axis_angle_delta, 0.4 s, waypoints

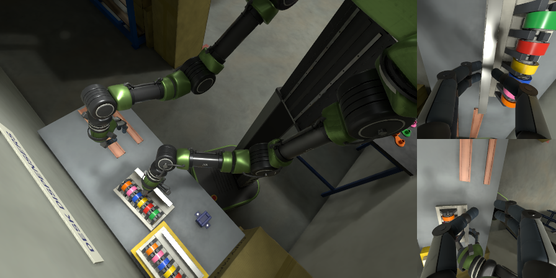R 640 -85 1116, -27 -25 -93, -72 -59 37, 27, tips 0 -23 146, 12 21 146, -12 22 147. L 557 98 933, 0 -2 -100, 87 49 -1, 14, tips 0 17 144, 12 -15 146, -12 -15 146. Base. Camera 577 347 1916, -29 -36 -89, -93 33 17

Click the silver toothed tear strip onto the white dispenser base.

right position: 0.0 0.0 0.0; rotation: -0.41 0.64 0.65 0.9; gripper: 2.7; thumb: 0.0 0.0 0.0; index: 0.0 0.0 0.0; middle: 0.0 0.0 0.0
left position: 0.0 0.2 0.5; rotation: -0.90 -0.43 0.00 2.1; gripper: 0.0; thumb: 0.0 -1.0 -0.3; index: 0.0 1.0 -0.4; middle: 0.0 1.0 -0.4
base: 0.0 -0.1 0.0
